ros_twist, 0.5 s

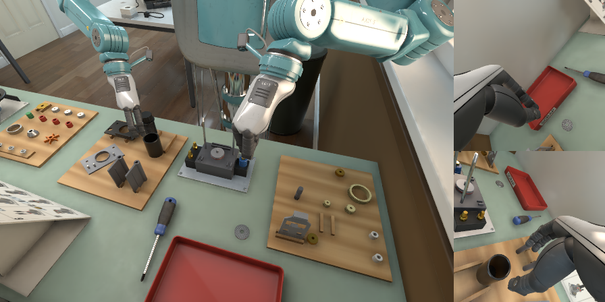R 378 -203 144, 0 0 -100, 86 51 0, 62, tips 15 8 125, 21 85 126, 4 85 125. L 510 128 263, 0 0 -100, -97 23 0, 0, tips 15 -40 124, 17 -51 125, 7 -44 70. Base. Camera 787 159 567, -65 -16 -74, -25 97 1

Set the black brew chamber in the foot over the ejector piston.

right_twist: {linear: {x: 0.000, y: 0.000, z: 0.000}, angular: {x: 0.00, y: 0.00, z: 0.00}}
right_gripper: {position: 0.062}
right_thumb: {thumb_x: 0.000, thumb_y: 0.000, thumb_z: 0.000}
right_index: {index_x: 0.000, index_y: 0.000, index_z: 0.000}
right_middle: {middle_x: 0.000, middle_y: 0.000, middle_z: 0.000}
left_twist: {linear: {x: 0.000, y: 0.000, z: 0.000}, angular: {x: 0.00, y: 0.00, z: 0.00}}
left_gripper: {position: 0.000}
left_thumb: {thumb_x: -0.001, thumb_y: 0.003, thumb_z: 0.001}
left_index: {index_x: 0.000, index_y: -0.005, index_z: 0.001}
left_middle: {middle_x: 0.000, middle_y: 0.000, middle_z: 0.001}
cmd_vel: {linear: {x: 0.000, y: 0.002}, angular: {z: -0.060}}
